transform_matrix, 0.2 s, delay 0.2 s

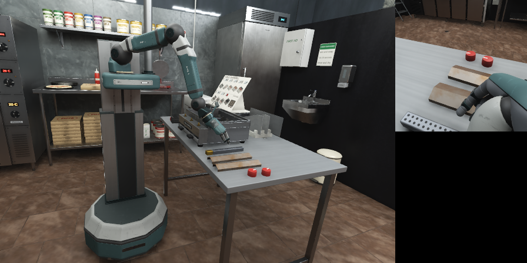R 485 456 854, -14 59 -79, 98 -3 -20, 21, tips 15 22 124, 15 72 125, 7 44 75. Base. Camera 1373 -136 1205, -86 41 -29, 42 91 6
matrix: 0.139 0.980 -0.140 0.485 0.805 -0.029 0.592 0.456 0.577 -0.196 -0.793 0.854; gripper: 0.021; thumb: 0.015 0.022 0.124; index: 0.015 0.072 0.125; middle: 0.007 0.044 0.075
base: 0.000 0.000 0.000

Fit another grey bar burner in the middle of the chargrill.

matrix: 0.138 0.980 -0.140 0.486 0.805 -0.029 0.592 0.456 0.577 -0.195 -0.794 0.843; middle: 0.006 0.044 0.075
